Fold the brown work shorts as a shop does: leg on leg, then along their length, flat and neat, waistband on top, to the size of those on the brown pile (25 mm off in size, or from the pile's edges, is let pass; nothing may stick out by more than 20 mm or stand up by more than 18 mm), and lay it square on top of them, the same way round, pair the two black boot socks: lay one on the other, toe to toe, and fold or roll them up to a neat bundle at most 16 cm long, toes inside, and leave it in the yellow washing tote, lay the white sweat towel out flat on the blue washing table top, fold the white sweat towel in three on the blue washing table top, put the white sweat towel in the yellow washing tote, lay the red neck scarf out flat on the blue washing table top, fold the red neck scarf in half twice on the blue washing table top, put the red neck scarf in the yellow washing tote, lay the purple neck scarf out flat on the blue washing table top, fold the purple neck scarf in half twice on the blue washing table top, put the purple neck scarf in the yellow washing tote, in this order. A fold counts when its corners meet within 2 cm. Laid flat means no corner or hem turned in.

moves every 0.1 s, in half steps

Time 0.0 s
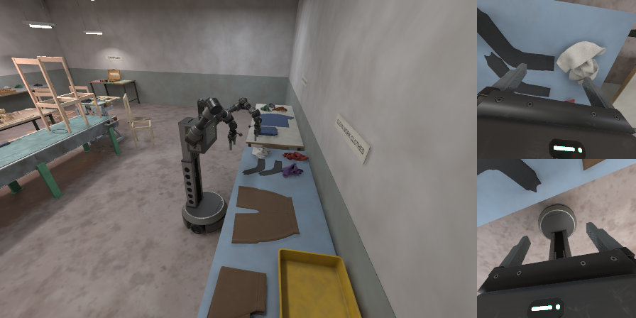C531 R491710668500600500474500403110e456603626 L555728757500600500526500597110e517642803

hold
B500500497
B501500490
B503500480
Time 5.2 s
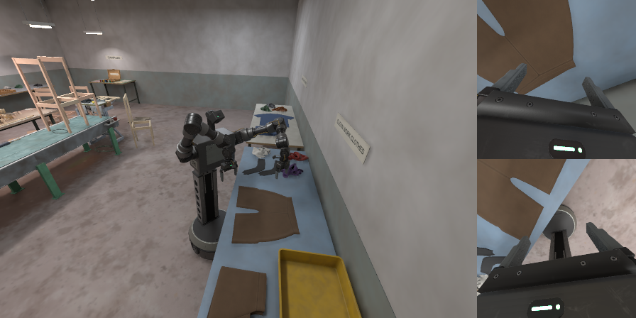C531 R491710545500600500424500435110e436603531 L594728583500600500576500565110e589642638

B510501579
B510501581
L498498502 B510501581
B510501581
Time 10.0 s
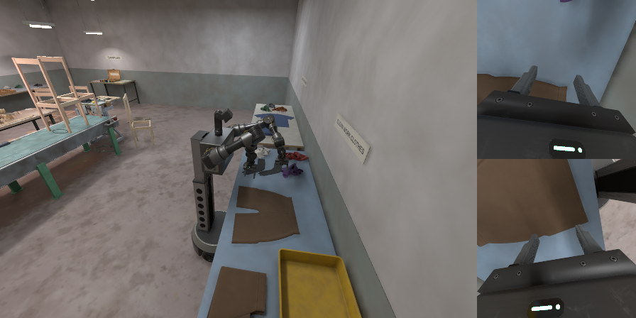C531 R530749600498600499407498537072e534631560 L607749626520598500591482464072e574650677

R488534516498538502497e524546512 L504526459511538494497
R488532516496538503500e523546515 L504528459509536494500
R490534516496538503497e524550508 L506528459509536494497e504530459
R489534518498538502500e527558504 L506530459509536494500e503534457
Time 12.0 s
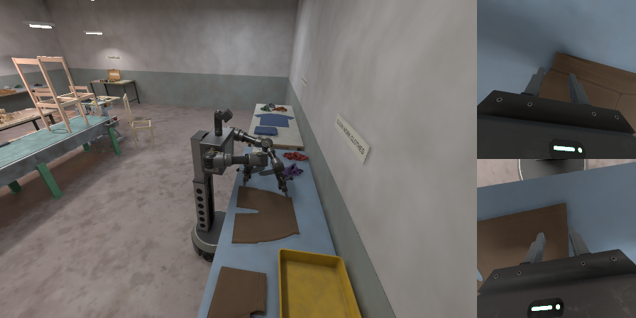C531 R519783617486599501506500600046e547684566 L612783584539592497494499400046e567689636

R499508504500508500500 L500508490e493514497
L499504494500502500500
R498500500
R498500500
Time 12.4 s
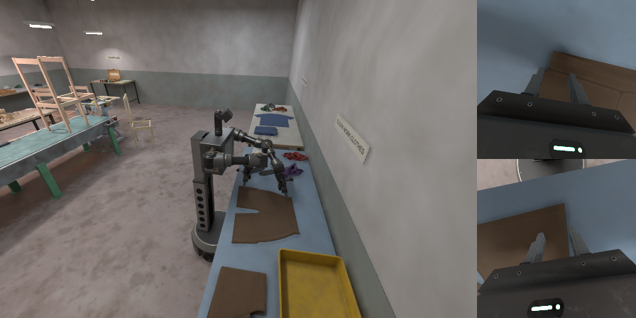C531 R519784617486599501508500600046e547686566 L612784582539592497492500400046e566691635

hold
hold
R500504500 L500504502
R500512502500500500503 L498510502500500500503
R501520504e497534496 L497518505
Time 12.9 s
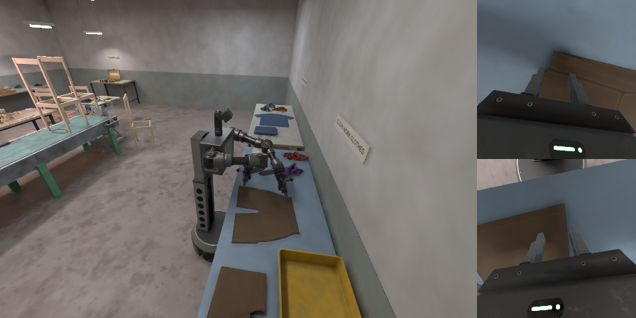C531 R519785617486599501508500600048e547687566 L612785583539592497492500400046e566691635

R501526504e495546497 L495522505500500500504
R500524502e495540497 L497522505
R500516500 L498516502
R500508500
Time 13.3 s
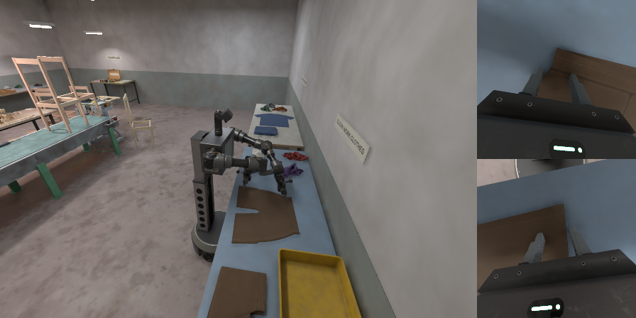C531 R519789618486599501508500600049e546694566 L612789584539592497492500400050e566694635

hold
hold
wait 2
R498502500 L500502500
L500504500
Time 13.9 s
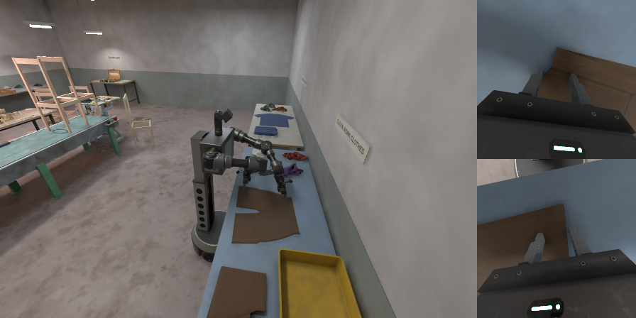C531 R519790618486599501508500600049e546695566 L612789584539592497492500400050e566694635

R498504500 L500506500
R500504500 L502504500
R500506500 L502504500
R500506500 L502504500
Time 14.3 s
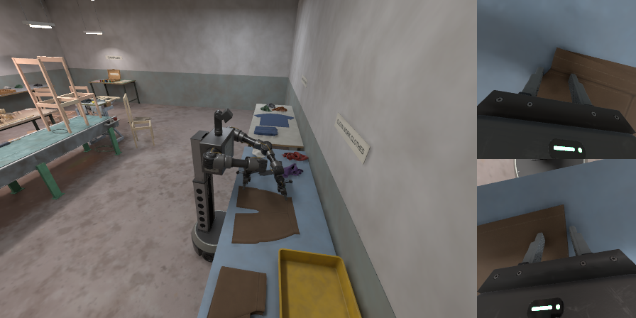C531 R519791618486599501508500600049e546696566 L612790584539592497492500400050e566695635

L502506500
R498504500 L502506500
L502506500
R500504500 L502506502
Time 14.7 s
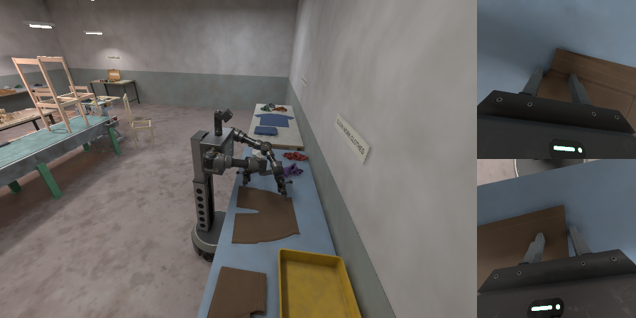C531 R519791618487599501508500600049e546696566 L612791583539592497492500400050e565696635

hold
hold
R500504500500500502496 L502506500502500500495
R500504498 L502506498
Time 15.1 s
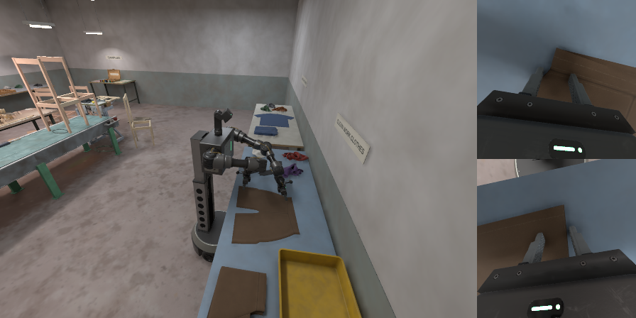C531 R519792618486599500508501600046e546696566 L612791583539592496492499400046e565696635

R499504494502500500491 L501506496500500500490
R499504494502500500500 L501506496
R499504494500500502495 L501506496502500500495
R499504494500500502500 L501506494
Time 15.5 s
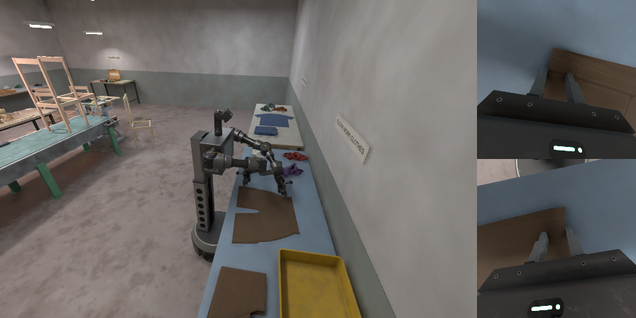C531 R519791617486599500508501600035e546696565 L612791582539592496492500400035e565696634

R499504494502500502495 L501506496502500500495
R499504492 L501506494
R499504492500500500495 L501506496500500500495
R501504492500500500500 L501506494
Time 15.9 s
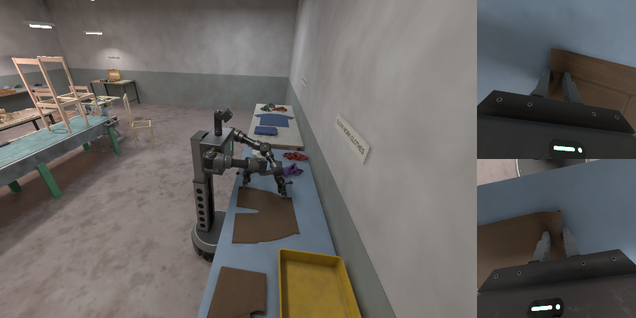C531 R519791616487599501508500600025e546696564 L612791581539592496492499400025e564697632

R499506494500500500495 L501506496500500500495
R499504492 L501506494
R499504492500500502495 L501506494502500500494
R501504492 L501506492
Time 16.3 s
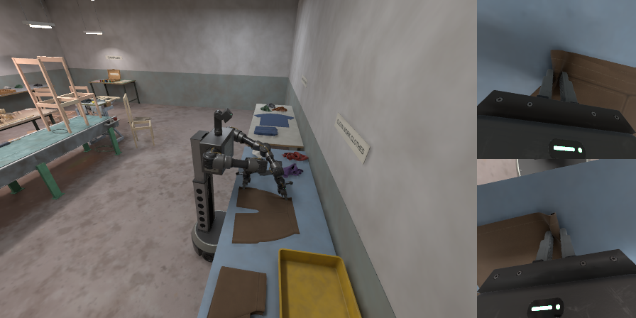C531 R519791615486599501508500600015e546696563 L612791580539592497492500400015e563697631

R501504494500500502495 L501506494500500500495
R499506492 L501506494
R499504492500500500496 L501506494500500502497
R501504492 L501506494
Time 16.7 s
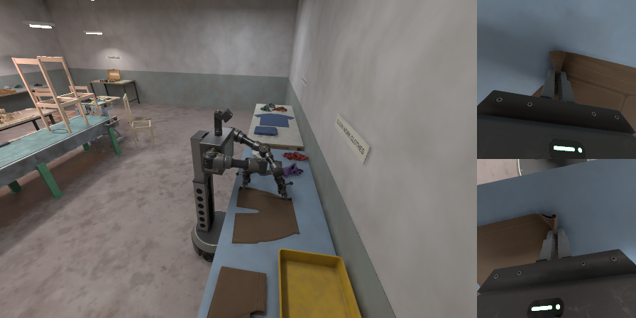C531 R519791613486599501508500600007e546696562 L612791579539592497492500400009e562698630

R499506494 L501506494
R499504494
L499506496
R499506496
hold
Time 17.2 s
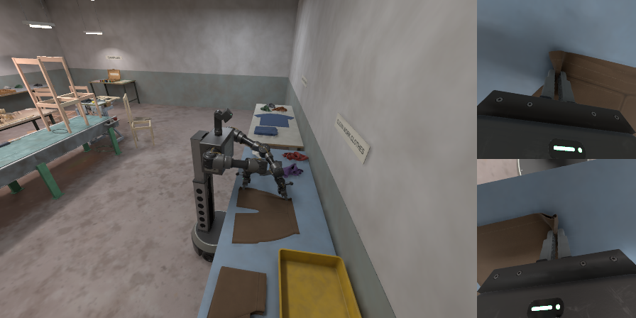C531 R519791613486599501508500600007e546696561 L612791578539592497492500400009e561698629

hold
L502508498
R500504498
L500506498
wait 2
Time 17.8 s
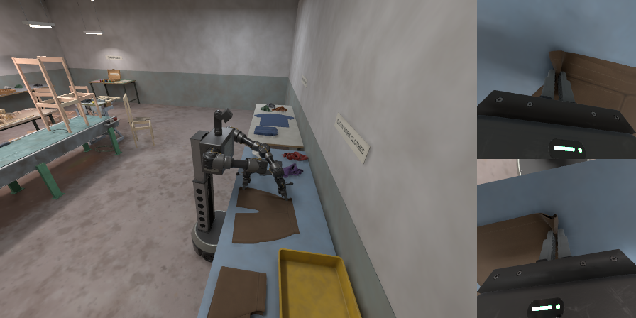C531 R519791613486599501508500600007e546696561 L612791578539592497492500400009e561698628

R500506498
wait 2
R499504496 L502508498500500500500
hold
L500506498
R500506498
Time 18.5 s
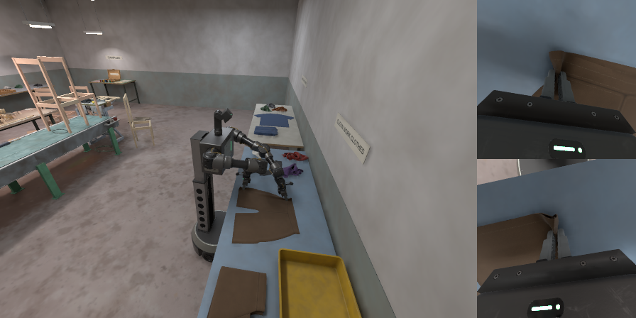C531 R519791613487599501508500600007e546696561 L612791578539592497492500400009e561698628

hold
hold
R500504498
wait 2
R500506498 L502508500
hold
L500506500
R500504498
hold
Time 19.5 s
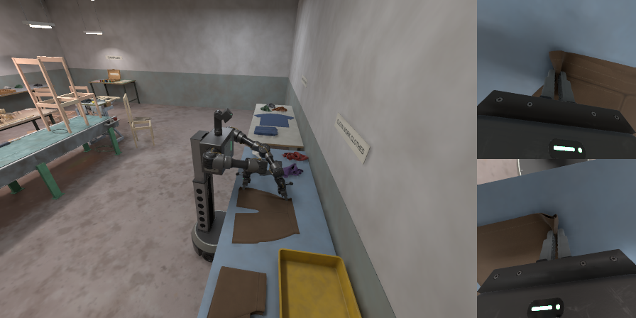C531 R519791613486599501508500600007e546696561 L612791578539592497492500400009e561698629

hold
R500506498
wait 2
R500504498 L502508498
hold
L500506500
R500506498
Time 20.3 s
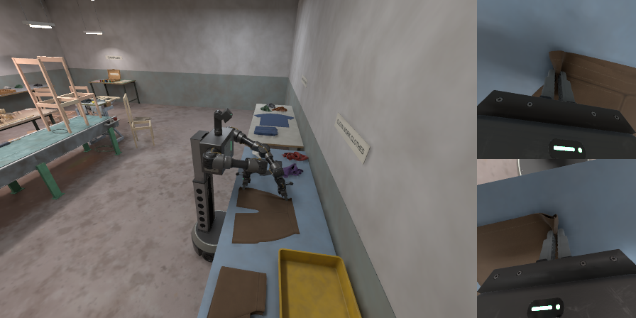C531 R519791613487599501508500600007e546696561 L612791578539592497492500400009e561698628

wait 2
R500504498
hold
L502508500
R500506498
L500506500
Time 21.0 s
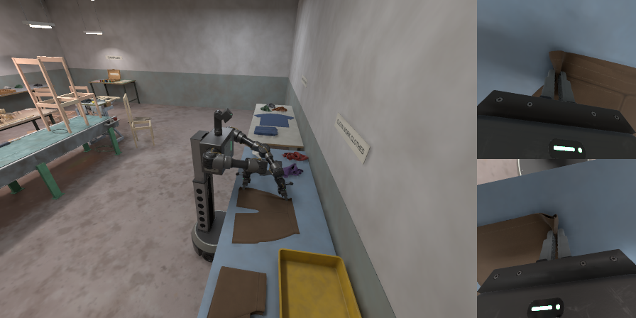C531 R518791613487599501508500600007e546696561 L612791578539592497492500400009e561698628

hold
R500504498
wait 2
R500506498
hold
L502508500
R500504498
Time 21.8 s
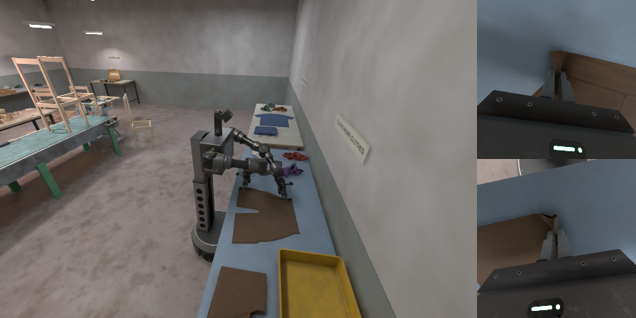C531 R519791613486599501508500600007e546696561 L612791578539592497492500400009e561698629

L500506500
hold
hold
R500502498 L500504500
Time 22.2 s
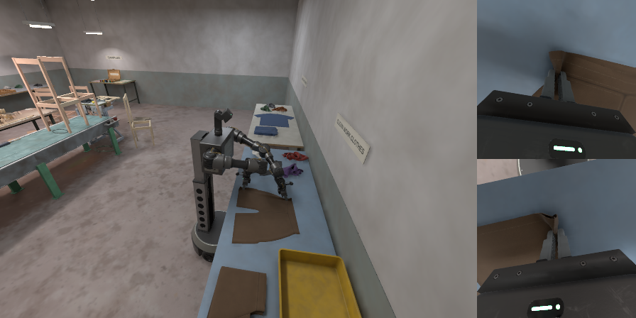C531 R519791613486599501508500600007e546696561 L612791578539592497492500400009e561698629

R500498498502500502500 L500502500
R500490498504500501500 L500496498498500498500e508502511
R500480498505500503500 L502490498496500499500e513498518
R500472498507500503500 L502482498496502499500e515492518
